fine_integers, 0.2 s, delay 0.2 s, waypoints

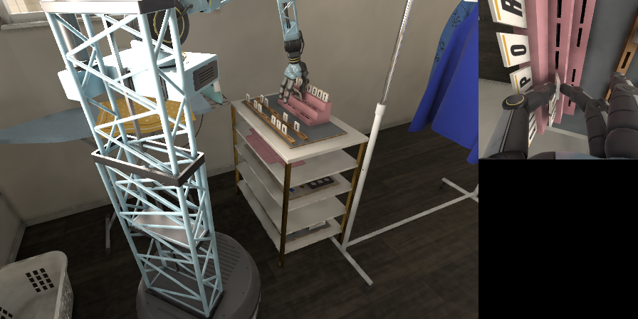R 875 -213 125, 17 -13 -98, -71 67 -22, 5, tips 0 -16 176, 30 102 174, 0 12 178, -30 95 176. Base. Camera -604 -570 709, 73 37 -57, 43 -90 -4
87519,-21347,12514,-12084,27676,-2935,472,0,-1602,17554,3034,10231,17371,0,1200,17840,-3034,9470,17644,0,0,0

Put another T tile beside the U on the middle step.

87542,-21303,12439,-12081,27676,-2923,916,0,-1772,17547,3034,10681,17139,0,1484,17836,-3034,9970,17344,5,0,1
